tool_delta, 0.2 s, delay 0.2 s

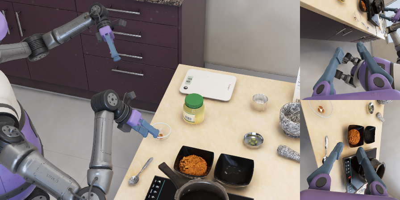R -46 1144 1166, 64 76 11, 68 -49 -55, 38. L -190 1165 1650, 33 54 -77, -8 -80 -60, 38. Camera 1326, -2 65 76, 100 4 0

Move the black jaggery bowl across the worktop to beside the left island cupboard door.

R502490562496476475500 L521471474516506472500
